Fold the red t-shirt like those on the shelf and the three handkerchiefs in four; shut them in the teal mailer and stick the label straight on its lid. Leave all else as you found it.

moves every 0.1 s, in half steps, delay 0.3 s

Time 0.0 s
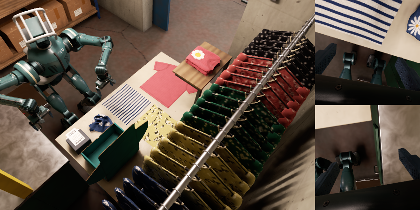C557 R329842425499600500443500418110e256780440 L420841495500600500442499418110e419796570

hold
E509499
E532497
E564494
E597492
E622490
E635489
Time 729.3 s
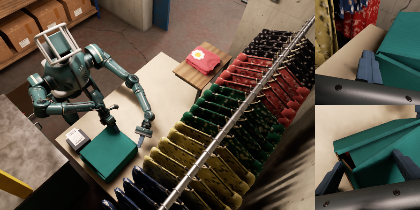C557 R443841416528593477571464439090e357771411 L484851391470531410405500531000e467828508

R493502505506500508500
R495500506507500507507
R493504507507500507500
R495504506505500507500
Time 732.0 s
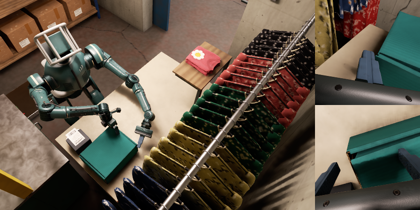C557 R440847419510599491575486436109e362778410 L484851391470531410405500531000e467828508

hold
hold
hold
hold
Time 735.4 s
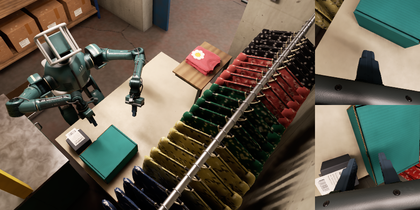C557 R415821414528593476571463440040e328761407 L476821432495585448409518537000e478789535

L497496503 B446493500
B442492500
B441492500
B444493500
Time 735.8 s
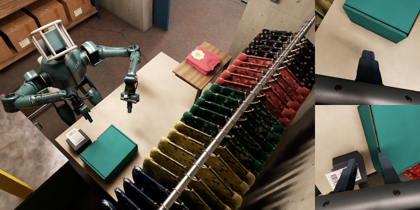C557 R403820425528593476571463440040e314761419 L464821442495585448409518537000e464789547

B451493500
B461494500
B473496500
B486498500
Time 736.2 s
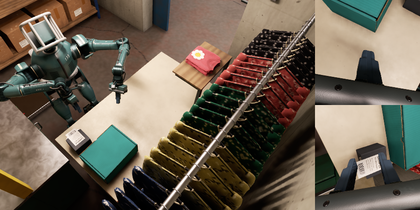C557 R383820442528593476571463440040e295761435 L444820459496585448409518537000e445789563

hold
hold
hold
hold
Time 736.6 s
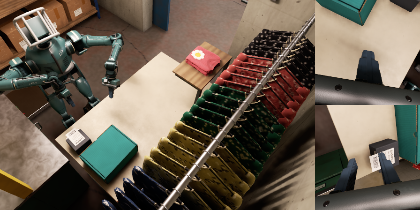C557 R375820448528593476571463440040e288761440 L436820466496585448409518537000e439789568

hold
hold
R494514489492500490492
R488526478483500480500
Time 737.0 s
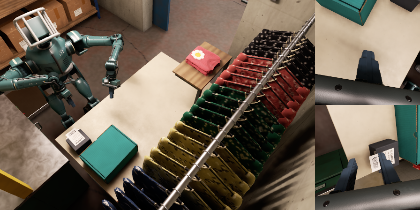C557 R376820448528593476571463440040e289761439 L436820465495585448409518537000e439789568

R485530472481500477494
R486528477481500477500
R486530477481502477500
R486530477481502477500
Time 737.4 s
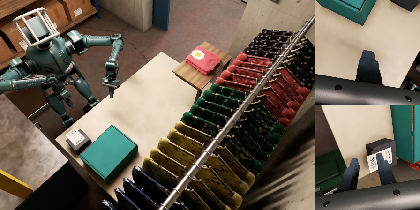C557 R374824445537588469567452443030e283763437 L436820465495585448409518537000e439789568

R486528477481500477500e474522487
R486526477481500477494e475528486
R486526477481500477500e478538483
R486528477481500477500
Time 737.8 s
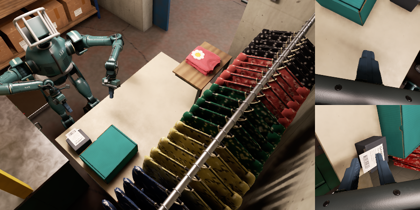C557 R371831440551574456556433452030e276768435 L436820465495585448409518537000e439789568

R488528478481500477500e483562477
R489528479482500475500e479576475
R489528479482500475500e476584478
R488528478482502475500e477582484
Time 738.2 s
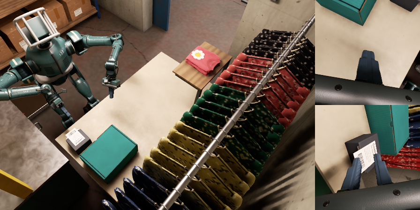C557 R367837435562558447544418463024e272778430 L436820465495585448409518537000e439789568

R486528479480502474500e474584490
R488528481479500475497e479580497
R492532479479502478500e494566497
R499538480479504478500e507566498 Le500500500
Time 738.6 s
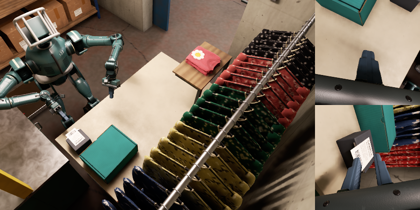C557 R364844430570538440528407474024e266797426 L436820465495585448409518537000e439789568

R503544481479504478500e514568499
R502544483481504480500e520560502
R501526490487504488500
R501508499
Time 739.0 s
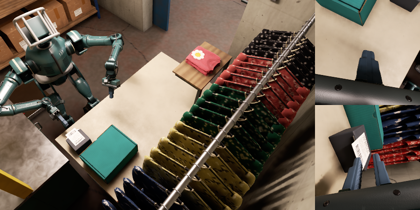C557 R363852426573516434511401489021e267812426 L436821465495585448409518537000e439789568

hold
hold
hold
hold
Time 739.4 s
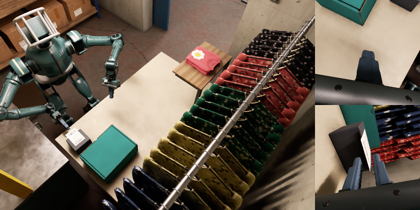C557 R363857424573505432504400497021e269816426 L436820465495585448409518537000e439789568

R501500499
R503502494
R505502491
R507502490500498500500
R508502491
R505502491
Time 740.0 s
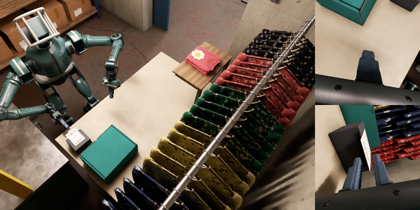C557 R363857424573505432504400497021e269816426 L436820465495585448409518537000e439789568

R505504491
R507502493
R510502492
R508500491
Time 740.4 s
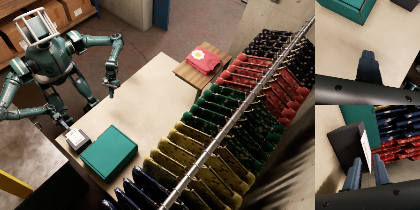C557 R365858422573505432504400497021e269816426 L436820465495585448409518537000e439789568

R507500493
R508500494
R510502492
R508502491
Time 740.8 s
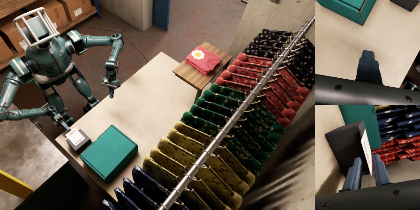C557 R367858420573505432504400497021e270816426 L436820465495585448409518537000e439789568

R507500493
R508500494
R508500494
R504500496
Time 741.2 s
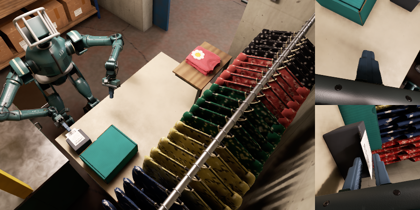C557 R368858418573505432504400497021e272816426 L436820465495585448409518537000e439789568

R501500499
hold
hold
R500500500501500499492
